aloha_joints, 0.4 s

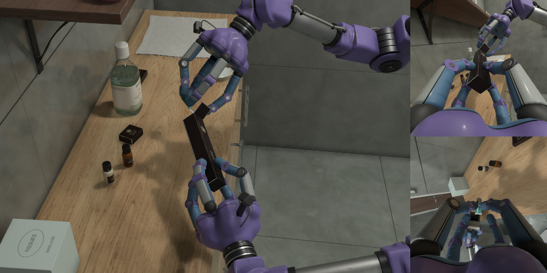R joints 17 28 104 74 -84 -138, 710 -301 215, 68 39 -62, -73 30 -61, 40, tips 0 -15 177, 16 2 177, 0 44 185, -44 0 185. L joints 36 -8 40 127 -95 48, 699 -92 166, 14 -97 21, -82 0 57, 27, tips 0 26 179, 25 0 180, 0 -21 179, -26 0 179. Camera 815 658 873, -11 -77 -63, -99 15 0
[0.630, -0.131, 0.696, 2.225, -1.655, 0.829, 0.14, 0.000, 0.026, 0.179, 0.025, 0.000, 0.180, 0.000, -0.021, 0.179, -0.026, 0.000, 0.179, 0.298, 0.496, 1.809, 1.295, -1.458, -2.416, 0.21, 0.000, -0.015, 0.177, 0.016, 0.002, 0.177, 0.000, 0.044, 0.185, -0.044, 0.000, 0.185]

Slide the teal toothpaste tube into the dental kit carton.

[0.630, -0.131, 0.696, 2.226, -1.655, 0.829, 0.06, 0.001, 0.017, 0.175, 0.012, 0.003, 0.174, 0.001, -0.012, 0.175, -0.015, 0.002, 0.174, 0.298, 0.495, 1.809, 1.294, -1.460, -2.415, 0.22, 0.000, -0.013, 0.176, 0.010, -0.002, 0.174, 0.000, 0.051, 0.184, -0.051, 0.000, 0.183]
